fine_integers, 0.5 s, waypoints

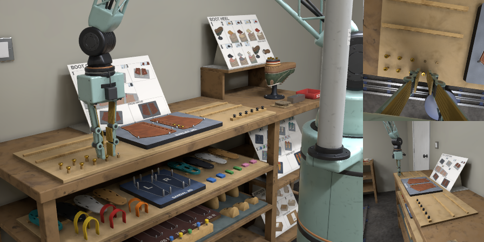R 647 350 50, 0 0 -100, -1 -100 0, 25. Camera -433 1061 477, 69 -67 -26, -70 -71 -2
64702,35001,4976,31411,-115,-2,2476

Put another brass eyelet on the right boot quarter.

64711,34993,4979,31418,-134,-4,674
